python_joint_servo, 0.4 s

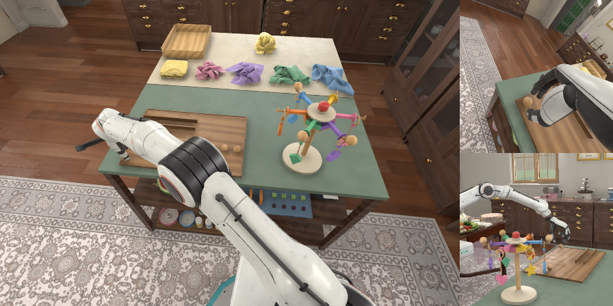R joints -62 61 54 -29 35 24, 471 746 847, -1 1 -100, 71 70 0, 41, tips 21 35 176, 34 97 178, 9 97 178, -14 57 93, -30 55 84. Torso joints 523. Base. Camera 14 178 1587, 60 15 -79, 25 -97 0
arm.servo_j([-1.088, 1.070, 0.951, -0.515, 0.608, 0.416])
arm.gripper.move(0.041)
arm.move_thumb(0.021, 0.035, 0.176)
arm.move_index(0.034, 0.097, 0.178)
arm.move_middle(0.009, 0.097, 0.178)
arm.move_ring(-0.014, 0.057, 0.093)
arm.move_little(-0.030, 0.055, 0.084)
torso.move(0.523)
base.move(0.000, 0.000, 0.000)

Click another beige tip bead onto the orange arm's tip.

arm.servo_j([-1.091, 1.174, 0.855, -0.523, 0.595, 0.434])
arm.move_thumb(0.021, 0.036, 0.177)
